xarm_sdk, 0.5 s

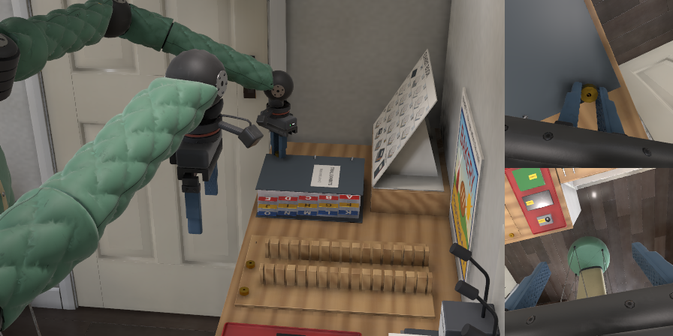R 625 -146 488, 0 0 -100, 0 -100 0, 110. L 619 864 93, 0 0 -100, -77 64 0, 20. Base. Camera 869 -1155 1081, -14 88 -46, 99 15 -2
right.set_servo_cartesian([625.1, -145.7, 487.8, 179.9, 0.1, 0.0])
right.set_gripper_position(850)
left.set_servo_cartesian([618.9, 864.0, 92.5, -179.9, 0.0, -130.0])
left.set_gripper_position(157)
base.move(0.0, 0.0, 0.0)

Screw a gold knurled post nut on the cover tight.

right.set_servo_cartesian([625.1, -145.9, 487.8, 179.9, 0.1, 0.0])
left.set_servo_cartesian([618.7, 863.4, 93.3, -180.0, -0.1, -93.6])
left.set_gripper_position(250)
